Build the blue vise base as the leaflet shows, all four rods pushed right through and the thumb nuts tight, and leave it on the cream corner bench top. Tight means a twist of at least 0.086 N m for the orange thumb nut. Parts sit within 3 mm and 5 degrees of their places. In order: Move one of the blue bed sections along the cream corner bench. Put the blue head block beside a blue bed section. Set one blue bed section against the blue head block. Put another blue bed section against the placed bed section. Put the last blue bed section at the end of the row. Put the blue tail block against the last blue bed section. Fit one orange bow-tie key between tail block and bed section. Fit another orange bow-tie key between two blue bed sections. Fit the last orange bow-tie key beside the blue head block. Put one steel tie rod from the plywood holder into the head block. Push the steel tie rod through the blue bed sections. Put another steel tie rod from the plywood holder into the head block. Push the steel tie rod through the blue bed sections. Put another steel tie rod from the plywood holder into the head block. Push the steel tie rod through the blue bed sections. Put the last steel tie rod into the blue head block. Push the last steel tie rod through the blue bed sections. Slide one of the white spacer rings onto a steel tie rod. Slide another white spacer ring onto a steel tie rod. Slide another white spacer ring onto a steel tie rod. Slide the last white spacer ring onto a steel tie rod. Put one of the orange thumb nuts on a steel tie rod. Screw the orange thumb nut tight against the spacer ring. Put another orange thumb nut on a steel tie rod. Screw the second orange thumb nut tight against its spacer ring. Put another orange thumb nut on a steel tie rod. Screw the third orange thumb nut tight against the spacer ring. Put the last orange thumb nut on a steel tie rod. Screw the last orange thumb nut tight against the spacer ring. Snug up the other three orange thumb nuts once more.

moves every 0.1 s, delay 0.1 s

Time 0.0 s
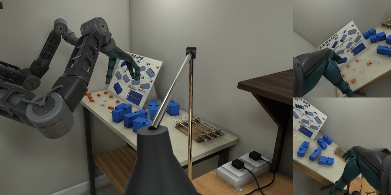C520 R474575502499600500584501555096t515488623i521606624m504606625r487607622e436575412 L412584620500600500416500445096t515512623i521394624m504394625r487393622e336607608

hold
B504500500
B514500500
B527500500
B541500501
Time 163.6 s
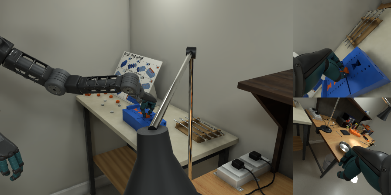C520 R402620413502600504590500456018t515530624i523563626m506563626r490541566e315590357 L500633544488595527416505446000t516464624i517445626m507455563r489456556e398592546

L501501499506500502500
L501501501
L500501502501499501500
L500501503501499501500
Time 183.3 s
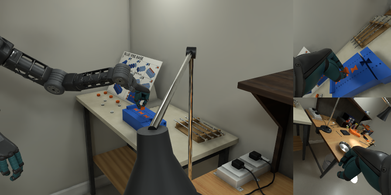C520 R402620413502600504590499456018t515530624i523563626m506563626r490541566e315590357 L496624546495597522418509443000t515464624i516445625m507455564r490457556e392595557

L531519459500506499500
L517522477500504499500
L506518492
L500513501
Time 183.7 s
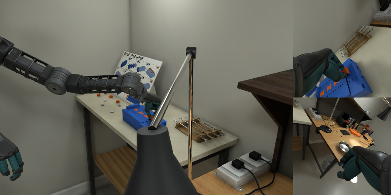C520 R402620413502600504590499456018t515530624i523563626m506563626r490541566e315590357 L506630531497597523414509449000t515464624i516445625m507455564r490457556e401589540

L500508501
L500504501
hold
hold
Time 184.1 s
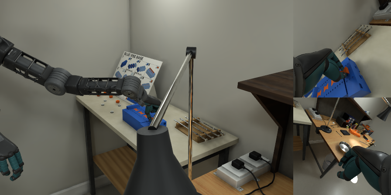C520 R402620413502600504590500456018t515530624i523563626m506563626r490541566e315590357 L507632531498597523414510450000t515464624i516444625m507455564r490457556e400590539

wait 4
L499500501
L499498501500500502500
L500498502503500506500t504479492m500500499
L501498502506500511500
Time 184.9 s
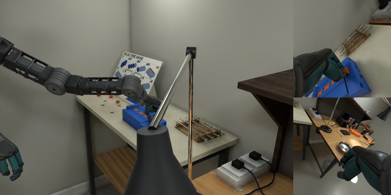C520 R401620413502600504590500456018t515530624i523563626m506563626r490541566e315590357 L506632532494597524414507450000t515464624i516444625m507455563r490457556e401588538

L501498501507500513500
L500499502507500513500
L499500502505500508500
L499499501502500503500
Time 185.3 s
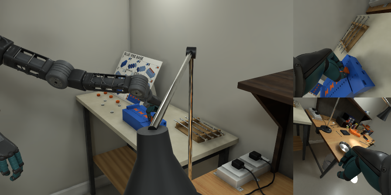C520 R402620413502600504590499456018t515530624i523563626m506563626r490541566e315590357 L506632533479592533413498450000t516464624i516445625m507455563r490457556e406579530

hold
L500500500
hold
hold
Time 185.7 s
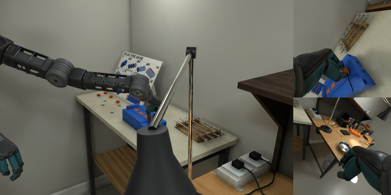C520 R402620413502600504590500456018t515530624i523563626m506563626r490541566e315590357 L506631533478592533414497450000t516464624i516445625m507455563r490457556e407576529

hold
L500497500
L500494500
L500495500
hold
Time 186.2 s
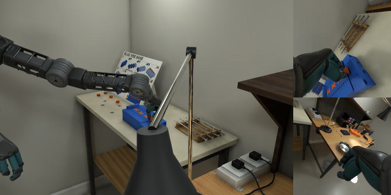C520 R402620413502600504590500456018t515530624i523563626m506563626r490541566e315590357 L506630533478592533414498450000t516464624i516445625m507455563r490457556e407577529

L500500500
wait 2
L499500499 B501501500
L497500497 B502503500
L494500496 B503506500
